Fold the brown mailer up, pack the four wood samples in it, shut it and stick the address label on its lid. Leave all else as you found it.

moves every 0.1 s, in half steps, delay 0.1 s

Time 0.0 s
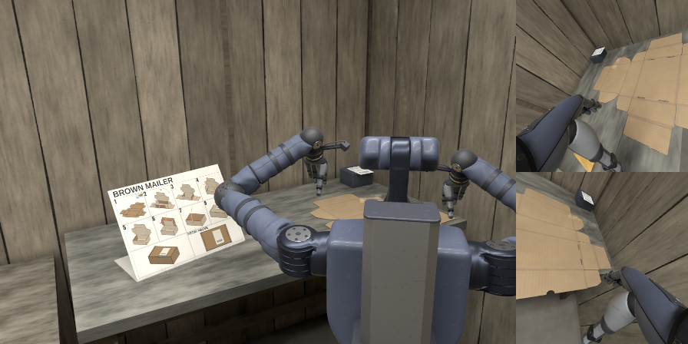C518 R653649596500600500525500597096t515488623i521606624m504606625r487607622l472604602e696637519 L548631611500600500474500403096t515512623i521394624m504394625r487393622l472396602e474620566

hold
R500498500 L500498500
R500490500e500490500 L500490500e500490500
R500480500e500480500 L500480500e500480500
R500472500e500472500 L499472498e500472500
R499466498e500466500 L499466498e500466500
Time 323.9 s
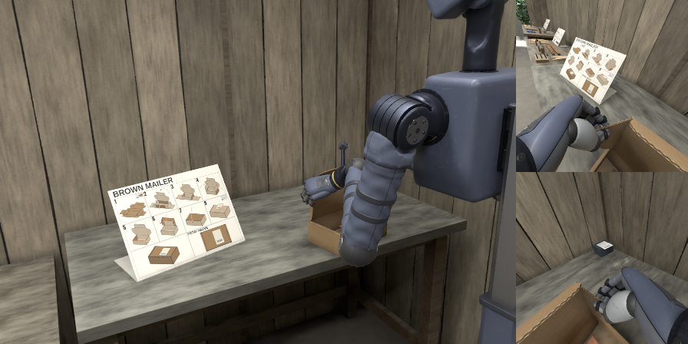C518 R593635640436569534547500588000t518540623i521553625m503550624r488547619l473550610e685625576 L541634604491569572599501512000t516460623i521448625m503448624r488447620l473450609e556631499

R475500481500502500500t498527487i498485493m501498499 L525502515499496498500i499518491m502506497e507496523
R475504481499502503500 L525504515502498499500e515500517
R489512472503500507500t497526487i499483493 L525514497507500501500m501503498
R505524464506498513500i501480491e532508470 L528524480513502500500t501472486i500518492
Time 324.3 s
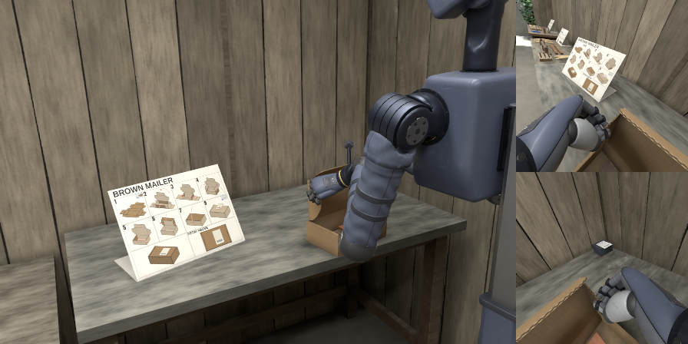C518 R590634637437568537550499587000t519541623i518555625m504552624r488547619l473550610e682627573 L545634606488568573599501515000t518461624i520446625m504450624r488447620l473450609e558631500

R513530461508496516500t496525487i501482492e546504465 L528530474516502501500
R512534464508494516500 L526536475516504501500t501472486i501520490
R511538466506494517500 L521540475518504500500
R510542469505494515500 L518542476517504499500i502518492
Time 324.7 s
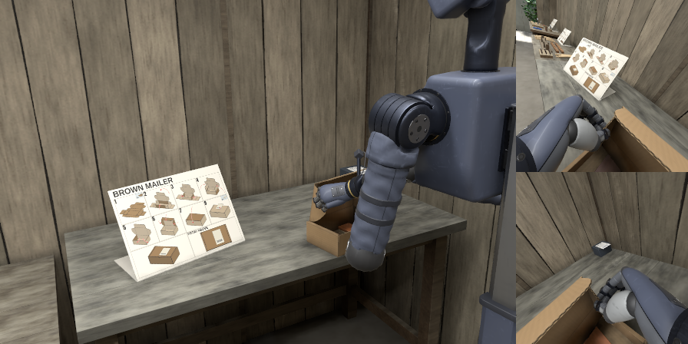C518 R594639630430557542551498586000t516540623i517555625m504553625r488547619l473550610e692628564 L550639599486557581599501516000t517460623i519446625m504448624r488447620l473450609e560633489

R510546473505494515500 L515544480515504499500
R511550477505494515500 L517544483516506501500t498472487i496517493m500504499
R512552479505494515500 L517544485516506501500e490498465
R509550482504494514500 L513544485516506501500t497472486i496520490
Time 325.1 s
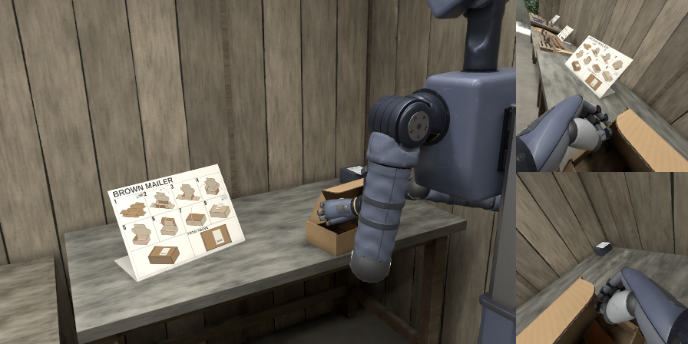C518 R598647625423545545550499587000t514540623i517555625m504554625r488547619l473550610e698628555 L553647594486545588599501515000t517460624i520446625m504447625r488447620l473450609e560633480

R502532490502494508500 L505530491i502521490m501507497
Ri502480492m500493497 L502514499
hold
Ri501483493 Li499518491
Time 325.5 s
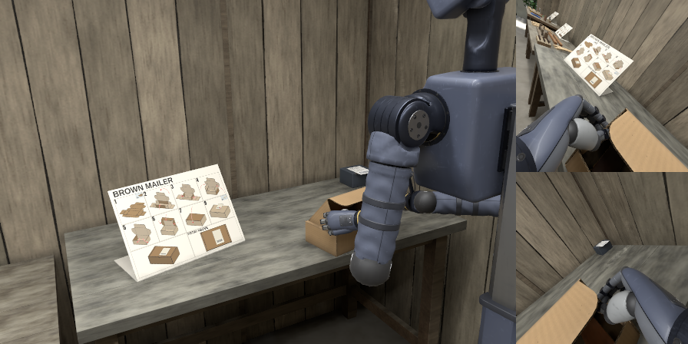C518 R600651624420540546549499587000t515540623i520555625m504553625r488547619l473550610e700628553 L554651592486540591599501515000t517460624i521446625m504447625r488447620l473450609e559632478

Rt498527487i499485493m501495497
Lt498473486i498518492
hold
hold
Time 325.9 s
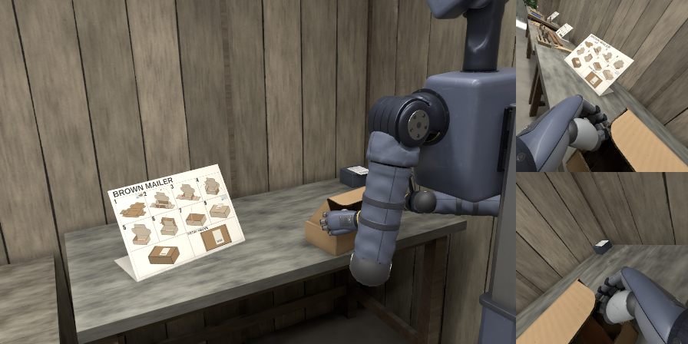C518 R600651624420540546550500587000t516540623i522555625m504553625r488547619l473550610e700628553 L554652592486540590599501515000t519460624i525446625m505447625r488447620l473450609e559632478

Li494517493
Re494504487
hold
hold
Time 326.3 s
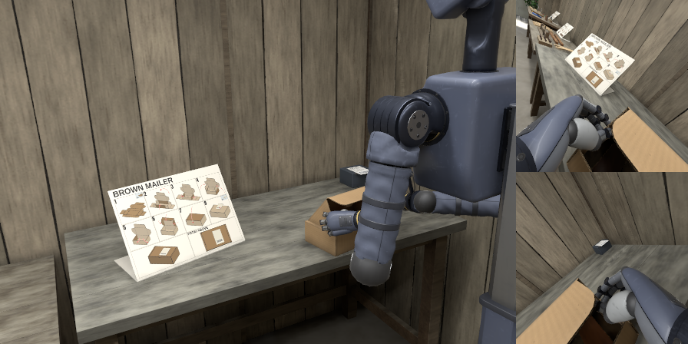C518 R600651624420540546550500587000t516540623i522555625m504554625r488547619l473550610e699628551 L553652592486541590599500515000t521460624i527446626m505448625r488447620l473450609e559632478

Lt493472486i493517492m500506497
hold
hold
Lt494473487i495520491
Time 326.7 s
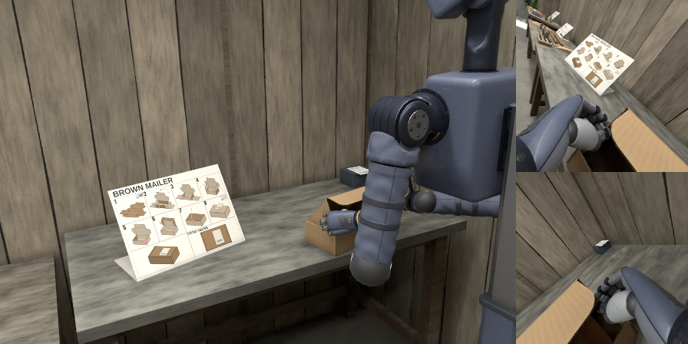C518 R600651624420540545550500587000t516540623i522555625m504553625r488547619l473550610e699628551 L554652592486541590599500515000t519460624i524446626m504447625r488447620l473450609e559632478

R491504495 L504502503
Rt497518492i498489496m500496498 Lt494476489i496517493
R494502496t499505498i499497499m500499499 Lt492480491i496514494m500504498
R496500497497494499500t500499500i500501500m500501500r500501500l500501500 Lt492484493i497513495r500499501
R498496501t500498500i501502500m500503500r500503500l500503500 Lt493486494i499512495m501503498
R499494503498496496500t500497500i501503500m500504500r500504500l500504500 Lt493488495i499511496m501503499
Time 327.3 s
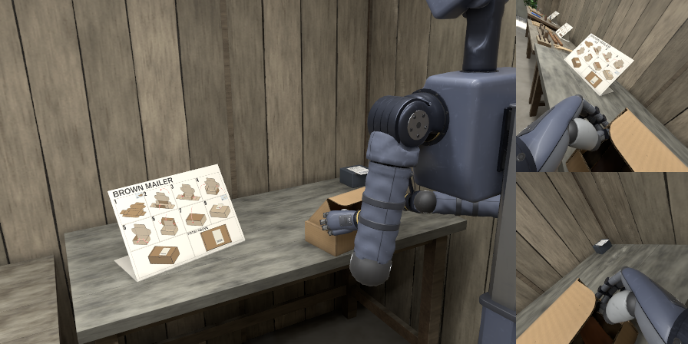C518 R600651623420541544548500588003t516538624i522557625m504554625r488548619l473551610e700628552 L554651592486540591599500515000t517461624i521445626m504447625r488447621l473450609e559632478

R501494502t500496500i501504500m500506500r500506500l500505500 Lt493489495i499510496m501502499
R504496503499498498500t499492501i500508500m500509501r500513501l500513500 Lt494489496m500501500
R504496503499498498500i499508500r499513502l500510500 Lt494490496i499509497
R504494500i498506499r499510502
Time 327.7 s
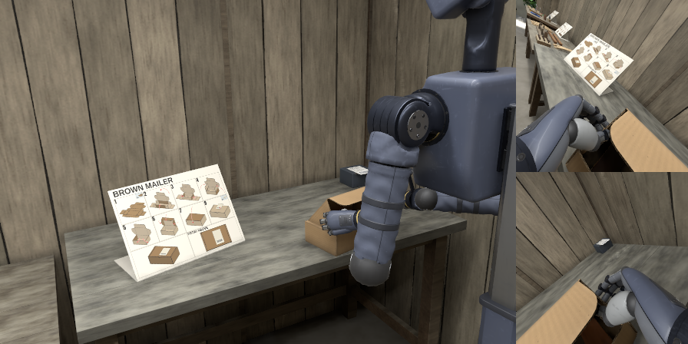C518 R600650624420542542547500588017t516532624i523564625m504563625r488559620l473561610e701627553 L554651592487540591599500514000t516462624i521446625m505447625r488446621l473450609e559632478

R514494491t500498500i499500500l500505500 Lt495490496
R522496481 Li500508497
R525494477
R526492479500498496500t500495500i500503500m500505500r500505500l500505500
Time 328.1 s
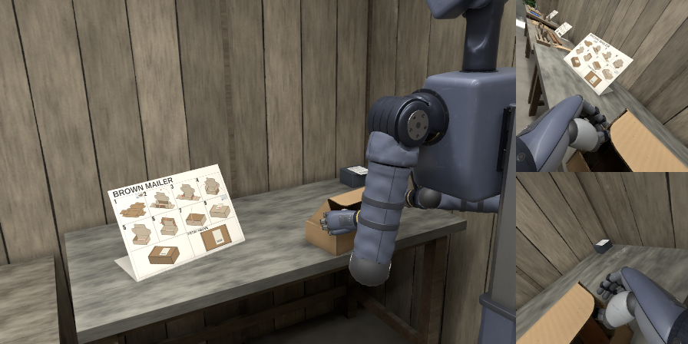C518 R604649621420543542547500588022t515529624i521566625m504565626r487565622l473568610e705626550 L554651592487540591599500514001t515462624i521446626m504447625r488446621l473450609e559632478

R524486485499488487500t500486500i500512500m500513500r500513500l500512500
R522480490499480478500t500481500i500518500m500517500r501513500l500515500
R522476494499476474500m500513500r500512500
R522476494499474474500r500508500l500506499e549452563
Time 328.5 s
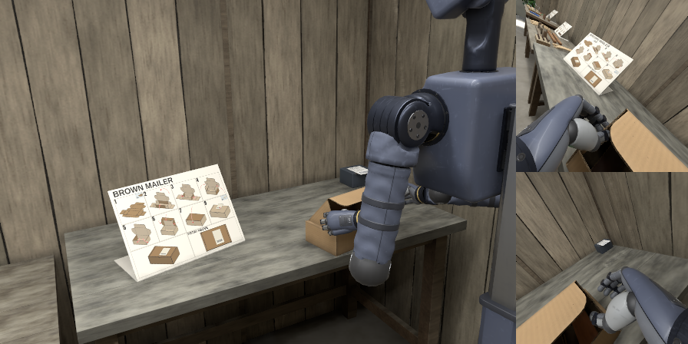C518 R609646618422553534537495593052t515513625i521581625m504580626r488578622l473582610e715619557 L554651592487540591599500514001t515462624i521446626m504447625r488446621l473450609e559632478

R521476492499474474500l500504499e546446565
R521476492498474472500
R516478492496474473500r500501500
R506476493497476475500
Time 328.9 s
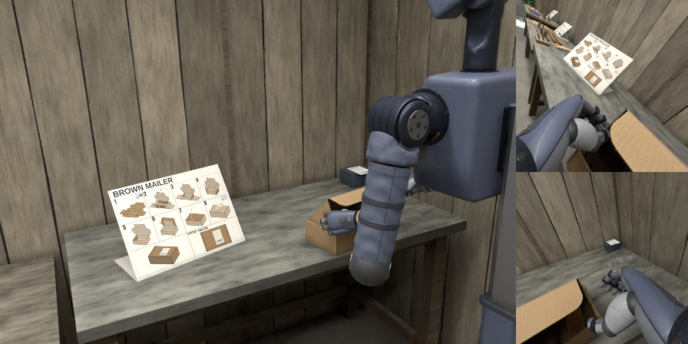C518 R614641615429569518516491598060t515509624i521584625m504584626r487584622l473587609e724607570 L554652592487540591599500514001t515462624i521446626m504447625r488446621l473450609e559632478

R487474495499476474500
R469474495499474474500 Lt496490497m500499500
R454472497499474474500
R446470497498476472500
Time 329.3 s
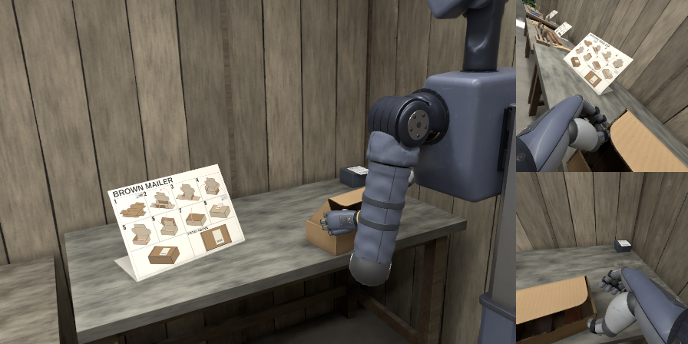C518 R610636613442582505496491599060t515509624i521584625m504584626r487585622l473587609e718605582 L554652592487540591599500514001t515462624i521446626m504447625r488446621l473450609e559632478

R445470495498476472500 Lt496491497m500503499
R445472495499474474500
R443472496497474475500e417498559
R443472496497476475500e410492558
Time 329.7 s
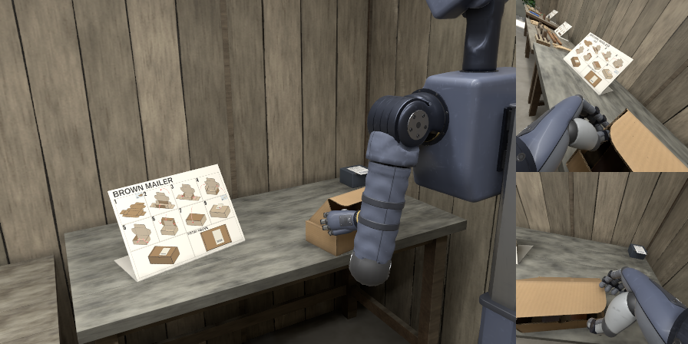C518 R599630612460592495475495597060t515509624i521584625m504584626r487585622l473587609e700606595 L554652592487540591599500514000t515462625i521446626m504447625r488446621l473450609e559632478

R441476492499476474500
R435484488499474474500
R427498481498474472500
R419510474498476472500
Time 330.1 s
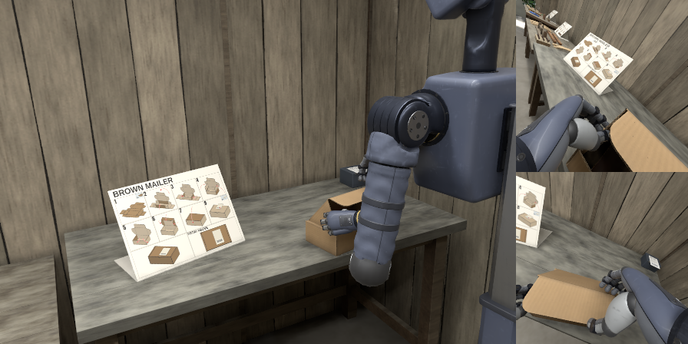C518 R585626609482598488456503590060t515509624i521584625m504584626r487585622l473587609e678605604 L554652592487541591599500514000t515462625i521446626m504447625r488446621l473450609e559633478

R416516471499476474500
R418518470500476476500
R427528472499478478500
R441532477499484483500e430486491
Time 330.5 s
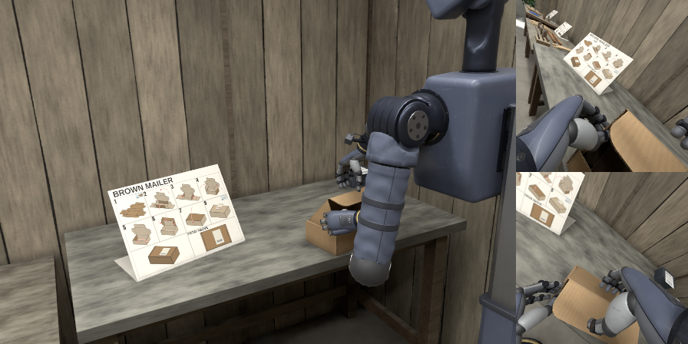C518 R568630602505599485442515580060t515509624i521584625m504584626r487585622l473587609e654602604 L554652592487541591599500514000t515462625i521446626m504448625r488446621l473450609e559633478

R468520488500492491500
R492504497
hold
R503500501
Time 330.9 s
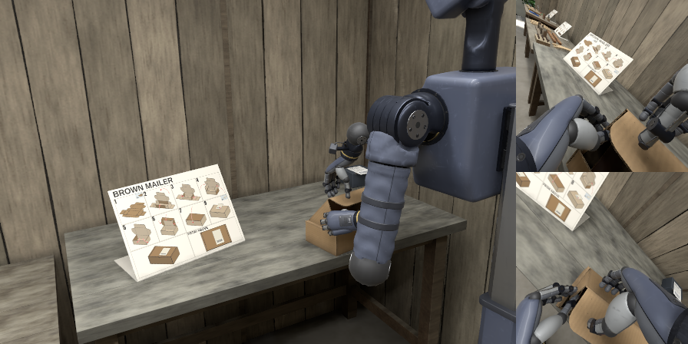C518 R562633600512598486439519577060t515509624i521584625m504584626r487585622l473587609e649601603 L554652592487540591599500514001t515462625i521446626m504448625r488446621l473450609e559632478

hold
hold
R501506502499500498500 Lt497481492i498514494m500504498r500501500
R502514504496500497500 Lt499473487i498518491m500506496r500502499
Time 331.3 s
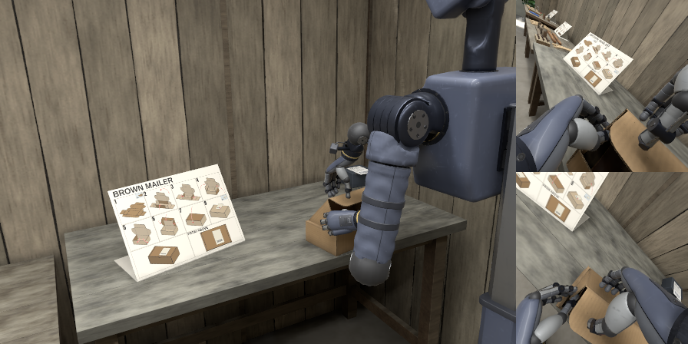C518 R562634600512598486439518577060t515509624i521584625m504584626r487585622l473587609e649601603 L554652592488541591599500514000t515462625i521446625m504448625r488446621l473450609e559632478

R504520503498500501500 Lt499487495i500509496m500503498r500501500
R503522501504500505500 L500500500t500501500i501499500m501500500r500499500
R502516499506500504500 L502496499497502499500t500503501i500498501m500498501r500497501l500498500
L503494501t500504500i500497500m500496500r500495500l500496500
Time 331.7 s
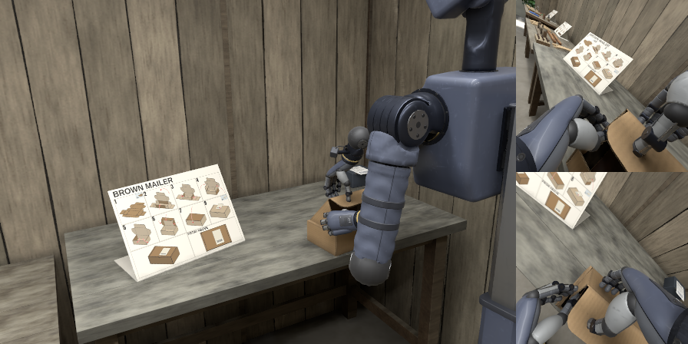C518 R563638601511598486439517577060t515509624i521584625m504584626r487585622l473587609e651603602 L554652592488541590599500513002t516463624i522445625m504447625r488447621l473450609e559632478

Rt499501500 L501494502t500504500i500496500m500496500r500495500l500495500
L501494502498502501500t500508499i500491499m500490500r500491500l499488500
Lt499506500i499490500m500491501r500492501l500488500
L500496500497500499500i499494500l500491500
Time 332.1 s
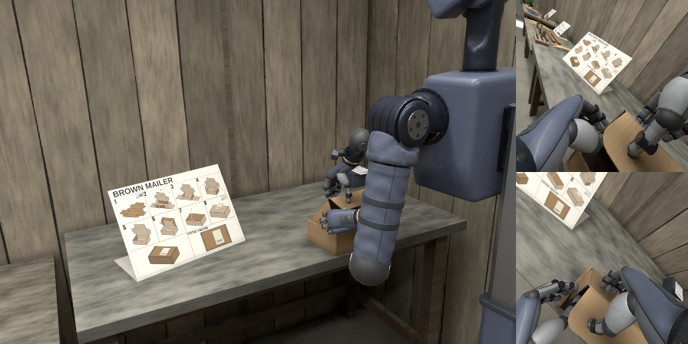C518 R563638601511599487439517577060t515509624i521585625m504584626r487585622l473587609e651603602 L555651593489542590599500512016t516469624i522438625m504439625r488438621l472440609e559632478

Ri499500500 L505494491m500497500l500495500
L510494480r499499500
L512494470
Ri500499500 L512492468r500499500l500499500
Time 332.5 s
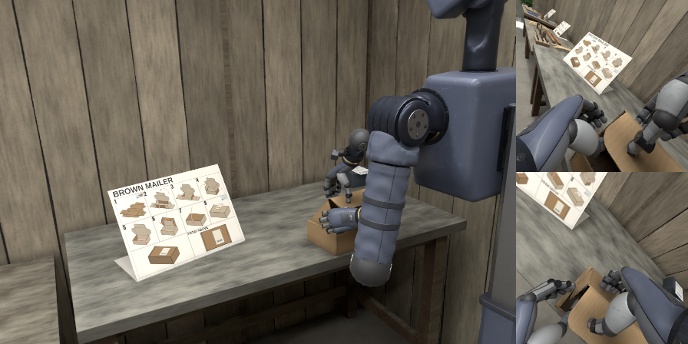C518 R563638601511599487439517577060t515509624i521585625m504584626r487585622l473587609e651603602 L556650590489544589599500512022t515472625i521434625m504435625r488435622l472433609e560632474

L493492477495508498500t500509500i500492500m500491500r500491500l500491500
L464492490486520493500t500517500i500483500m500483500r500487500l500484500e434482476
R500502500 L446490497482528491500t500517500i500483500r500489500l500483500e407472480
L440488499481532491500m500490500r500489500e401464482
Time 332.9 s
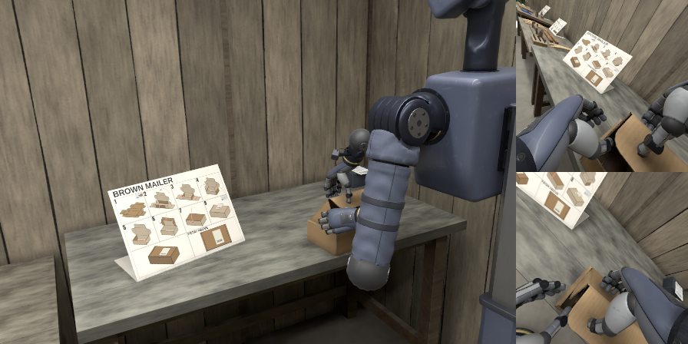C518 R563638600510599487439517577060t515509624i521585625m504584626r487585622l473587609e651603602 L552648585499550587600497502046t515484625i521422626m504422625r487424622l472420609e548628469

L445490501480530490500e403458490
Rm500500499 L452490507480530490500e406452502
L460492514481530491500e411448513
L466494522481530491500e421450524
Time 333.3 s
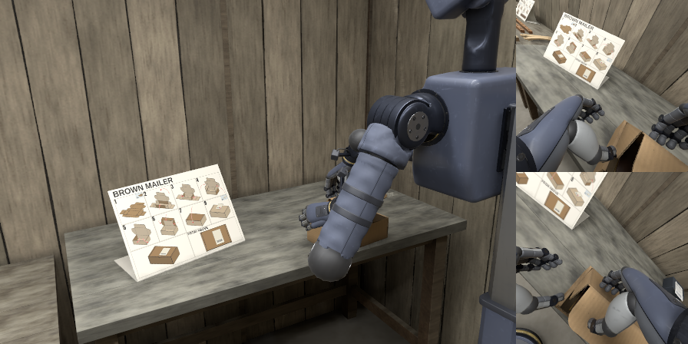C518 R563638600510599487439517577060t515509624i521584625m504584625r487585622l473587609e651603602 L542646586523561576597489480060t515491625i521415625m504416625r487416622l472413609e527618469

L474496530480530490500
L479496536480530490500
L483498539478530490500
L486500540478530490500
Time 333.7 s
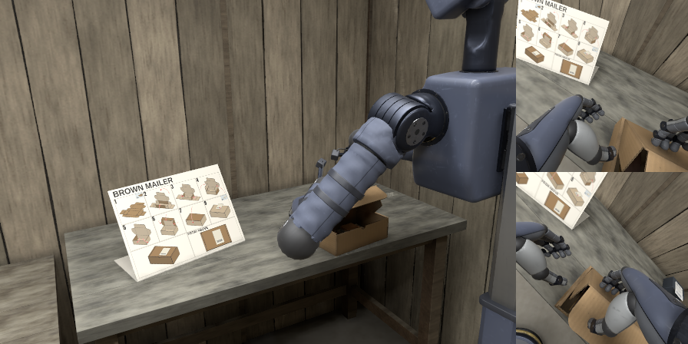C518 R563638600511599487439517577060t515509624i521584625m504584625r487585622l473587609e651603602 L537646592543569558589477461060t515491625i521415625m504416625r487416622l472413609e514609479

Rt501500500 L486500542480530490500
Ri501499500 L486498542480530490500
Rm500500501 L486498542480530490500
Ri501499501 L489500543480528490500
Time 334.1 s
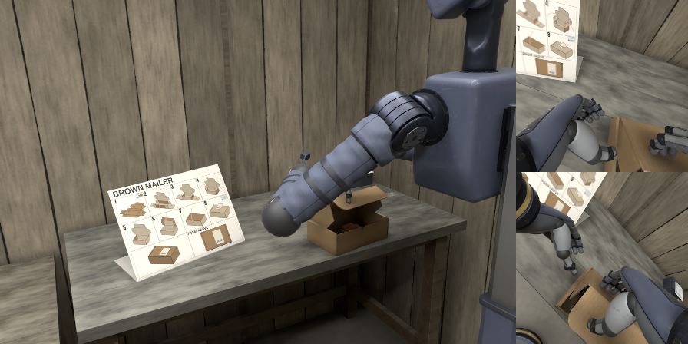C518 R563638600511599487439517577060t515509624i521584625m504584625r487585622l473587609e651603602 L534646601560572535576463447060t515491625i521415625m504416625r487416622l472413609e508601493

L494502543483524488500
Rt500501500i500499500 L501508544489518485500
L510516544496508482500
L521522545502496477500
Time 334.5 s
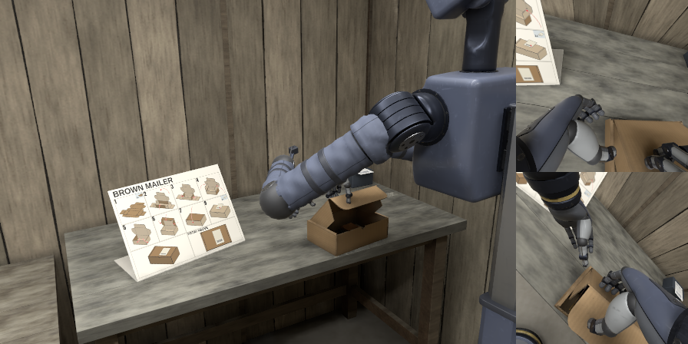C518 R563638601510599487439517577060t515509624i522584626m504584626r487585622l473587609e651603602 L534647610572568517562450440060t515491625i521415625m504416625r487416622l472413609e511600507

L528528546506486475500
L531532547509480472500
Ri499499500 L533534546509480472500
L536534545510480473500
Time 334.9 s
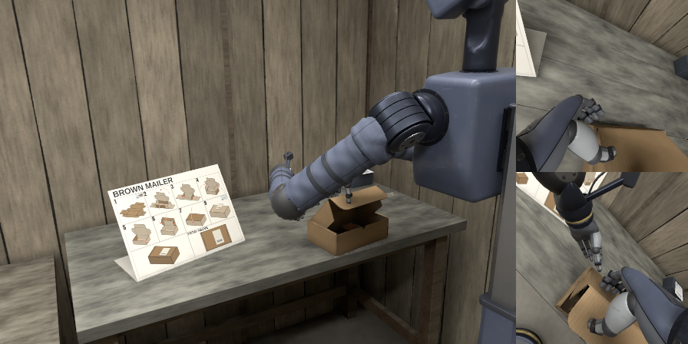C518 R563638601510599487439517577060t515509624i521584625m504584626r487585622l473587609e651603602 L540653621582550528556440443060t515491625i521415625m504416625r487416622l472413609e519607513

L539528537509484481500
L542524524504492489500e527514516
L533514513
Ri500499500 L513506505500498500500
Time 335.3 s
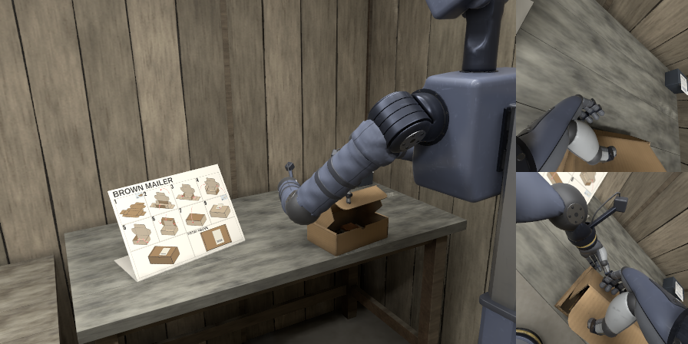C518 R563638600510599487439517577060t515509624i521584625m504584626r487585622l473587609e651603602 L549658628585538537553435445060t515491625i521415625m504416625r487416622l472413609e526611517

hold
hold
hold
hold
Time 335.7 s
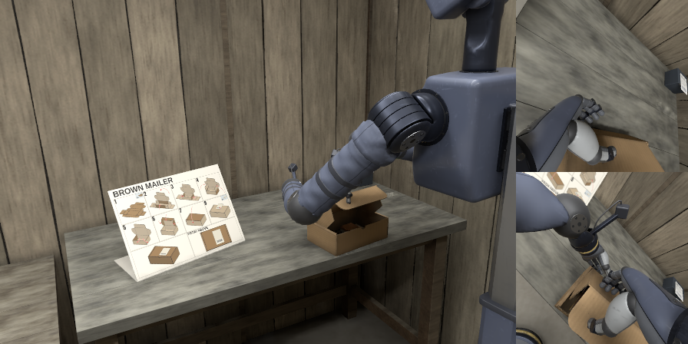C518 R563638601510599487439517577060t515509624i521584625m504584626r487585622l473587609e651603602 L550659629584539537554436445060t515491625i521415625m504416625r487416622l472413609e526611517

Ri501499500 L502500499
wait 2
L502500499
Ri500499500 L510498498500506500500
R500502500501500502500 L515498495500510500500
R502510499511506508500 L512500497500508500500
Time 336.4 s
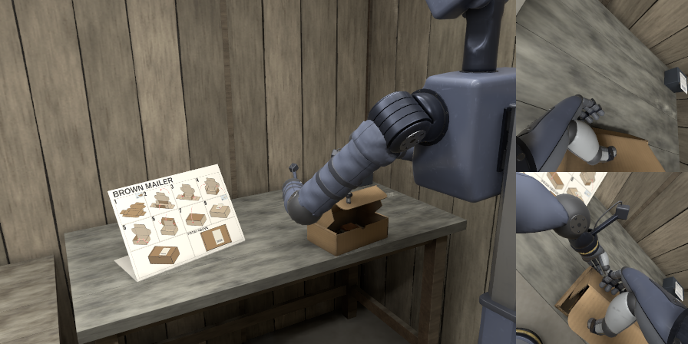C518 R563638601510599487439516577060t515509624i521584625m504584626r487585622l473587609e652603602 L552658628585539535552436444060t515491625i521415625m504416625r487416622l472413609e526611518

R502516499518510514500
R499518503517508512500
R496520506513504509500t501502501i499500500
R495520509510500507500i500501500 Ll500501500
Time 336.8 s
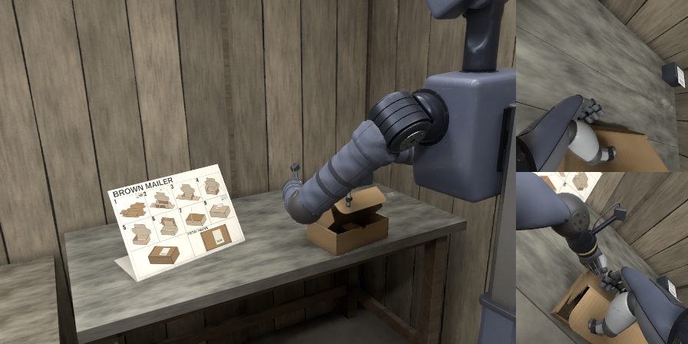C518 R562641601502600497442503581060t514509624i521583625m504584626r487585622l473587609e654607600 L552658628586539532551436442060t515491625i521415625m504416625r487416622l473413609e526611518

R494518511t502503501i500501500
R491516513500500500500
R492516515497502499500t502504500
R494510511497502499500t503505500
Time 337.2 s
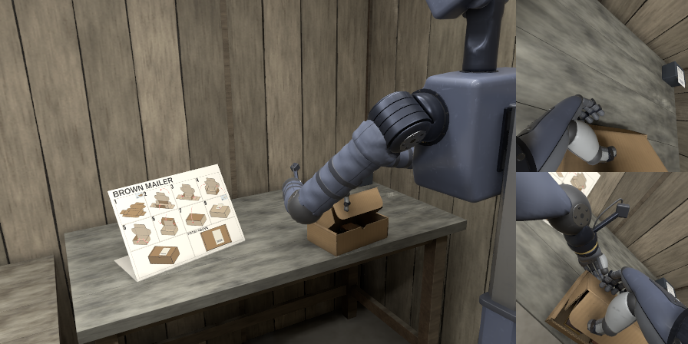C518 R561645603501600499442501581062t514507625i521584625m504584626r487585622l473587609e654607600 L552658628586539532551436442060t515491625i521415625m504416625r487416622l473413609e526611518

hold
Rt503506500
Rt503507499
R501504502504500503500
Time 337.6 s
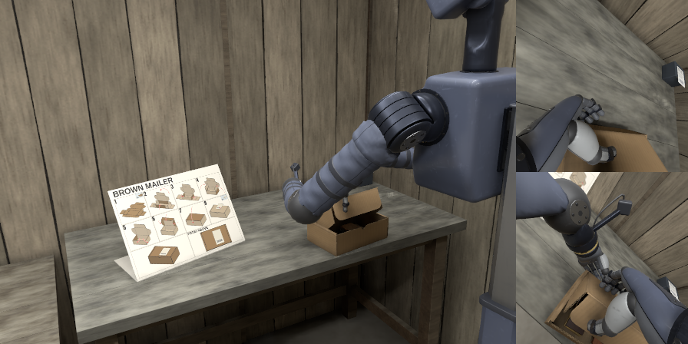C518 R561645604501600498442502581062t514507624i521584625m504584626r487585622l473587609e654607599 L552658628586539532551436442060t515491625i521415625m504416625r487416622l473413609e526611518

R503514496512500507500
R508526489522500514500t503507500e526516490
R511530486526500519500t503506500
R511532486525498519500
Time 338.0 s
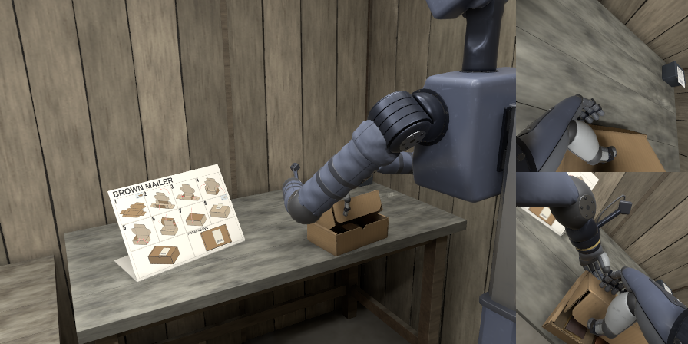C518 R562649602492599512442486580060t516509624i521585625m504584626r487585622l473587609e659610597 L552658628586539532551436442060t515491625i521415625m504416625r487416622l473413609e527610518

R511534486524498518500
R509532487523500516500t502505501
R507530488519502513500t501505501
R507524490511500508500i500498500m500499499
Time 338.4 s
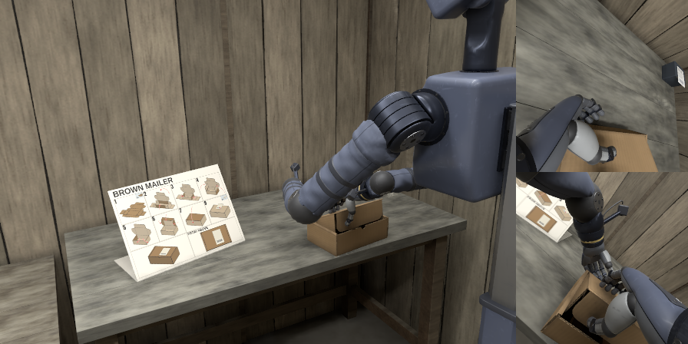C518 R564655600480594527445466576061t516510624i521586625m504586626r487585622l473587609e664615593 L552658628586539532551436442060t515491625i521415625m504416625r487416622l473413609e527610518

R505510497495500498500
R504498505480500485500t501505500m500497499e490486516 L499498498
R503494507473500480500t500504500i499498500m500499500r500498500l500498500 L484494494499500503500
R504498505472500478500t498508499i499496500m500498500r500497500l500497500 L466488489499502507500
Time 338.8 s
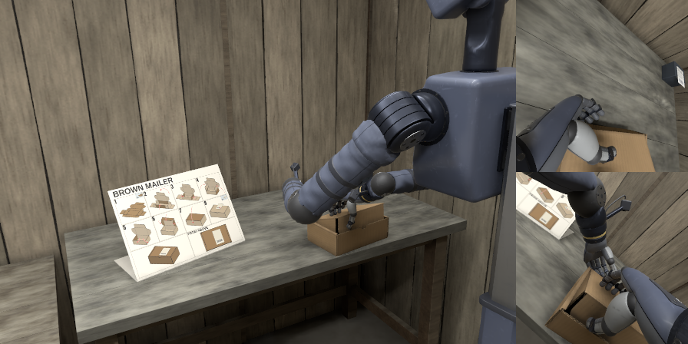C518 R565655599487598517442479579064t517509625i521587625m504588625r487584622l473586609e663613595 L551658627586540532551436442060t515491625i521415625m504416625r487416622l473413609e526610517

R506504499472502478500 L458476476496508515500
R508510494473502480500i500495500r500498500 L456468463493514523500
R510518489477500484500t500508499i500493500m500495500r500498500l500499500 L457466456491518528500
R511522486484500490500t500508499i500492500m500494500l500498500e496498502 L461464454491520528500
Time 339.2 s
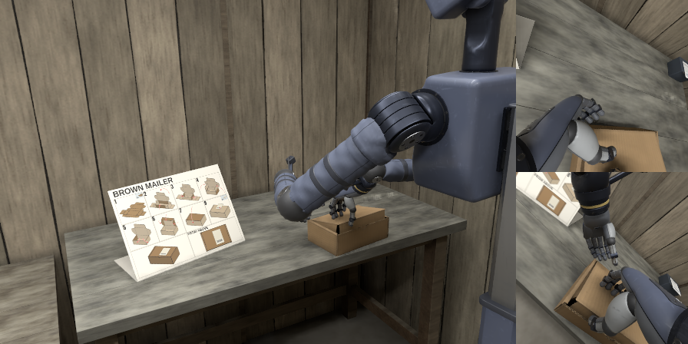C518 R566657597501600499441502581056t515515624i521585625m504587625r487581622l473584609e660612596 L541652619581554522555442440060t515491625i521415625m504416625r487416622l473413609e517605513

R509522487490500493500t500503500i500494500m500495500r500504500l500501501 L463464453491518528500
R506518493t500491501i500501500m500500501 L466466450492518526500t500496500i500504500m500504500r500504500l500505500
R504514494i500503500l500503500 L477472436496514520500t500489500i500512500m500512500r500512500l500512500
R503512496i500503500r500501500l500502500 L490476421499510516500t500489500i500512500m500512500r500512500l500512500e461476432
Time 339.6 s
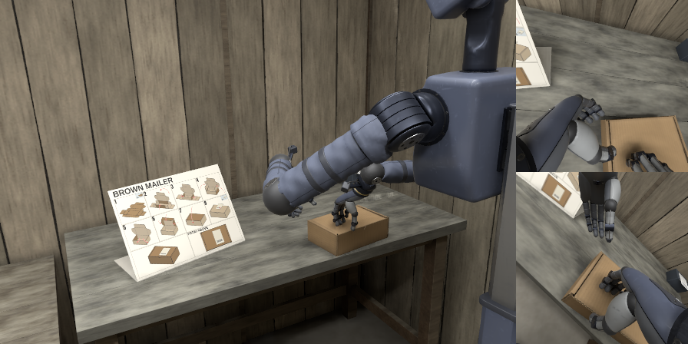C518 R568660595503600495441506581056t515512624i521582625m504584625r487585622l473585610e660612595 L534645607571570510558450436051t515487625i521420625m504421625r487421622l473420609e509598505

R503512496499500498500i500503500 L499480408501506513500t500489500i500511500m500511500l500506500e464476418
Ri500503500l500501500 L503484402502504508500t500497500i500505500m500505500r500505500l500505500
L505484403503502505500t500497500i500503500m500503500
R502506499i501503501m500500501 L504486410503502505500t500498500i500502500
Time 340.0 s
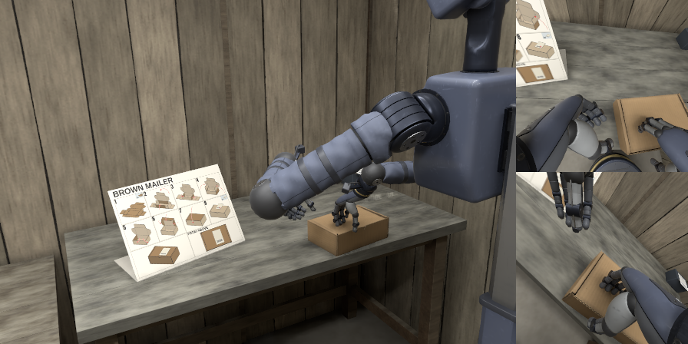C518 R568660595503600496441505581059t515510624i521583625m504585625r487585622l472587609e660613595 L534641585565576509561456433032t515478625i521431625m504431625r487430622l473428609e502593485

R500480500504500503500 L503492446502502504500t501491498i500505499m500503499
R499454503510500507500 L501498484t500497500i500502500m500501500
R498460505507500506500i500499500 Li500499500m500499500
hold
